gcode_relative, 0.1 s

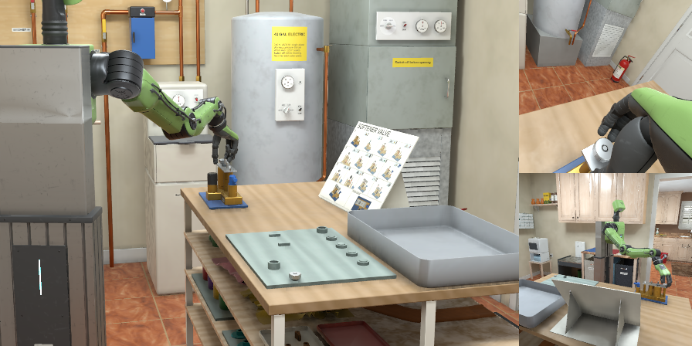R 732 -382 953, 8 11 -99, 77 -64 -1, 45, tips 14 12 125, 24 72 125, 6 72 125, -10 40 66. Base. Camera -1938 -566 1401, 98 2 -18, 2 -100 0

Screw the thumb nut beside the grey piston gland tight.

G91 G1 X0.0 Y0.0 Z0.0 A0.0 B0.0 C0.0 S40.3
M100 (thumb) 0.7 7.0 0.3
